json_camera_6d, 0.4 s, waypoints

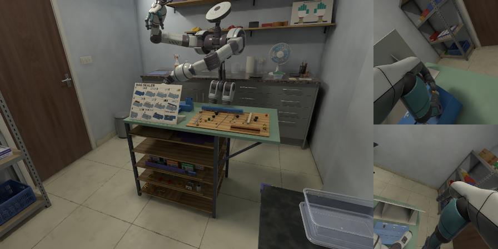R -247 -787 1527, 4 91 41, -62 34 -70, 119, tips 21 -14 152, 30 130 154, 6 130 155. L -270 -217 1750, -6 97 24, 78 -10 61, 2, tips 24 -40 134, 27 -70 136, 9 -55 84. Base. Camera 1395, -4 -91 -41
{"right": {"position": [-0.247, -0.787, 1.527], "rotation": [0.780, 0.229, -0.583, -0.625, 0.342, -0.702], "gripper": 0.119, "thumb": [0.021, -0.014, 0.152], "index": [0.030, 0.130, 0.154], "middle": [0.006, 0.130, 0.155]}, "left": {"position": [-0.270, -0.217, 1.750], "rotation": [-0.618, -0.224, 0.753, 0.784, -0.103, 0.613], "gripper": 0.002, "thumb": [0.024, -0.040, 0.134], "index": [0.027, -0.070, 0.136], "middle": [0.009, -0.055, 0.084]}, "base": [0.000, 0.000, 0.000]}

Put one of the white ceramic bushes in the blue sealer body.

{"right": {"position": [-0.247, -0.787, 1.527], "rotation": [0.779, 0.230, -0.583, -0.626, 0.341, -0.702], "gripper": 0.119, "thumb": [0.021, -0.014, 0.152], "index": [0.030, 0.130, 0.154], "middle": [0.006, 0.130, 0.155]}, "left": {"position": [-0.270, -0.216, 1.751], "rotation": [-0.618, -0.225, 0.753, 0.784, -0.104, 0.612], "gripper": 0.003, "thumb": [0.024, -0.039, 0.134], "index": [0.027, -0.071, 0.136], "middle": [0.009, -0.055, 0.084]}, "base": [0.000, 0.000, 0.000]}
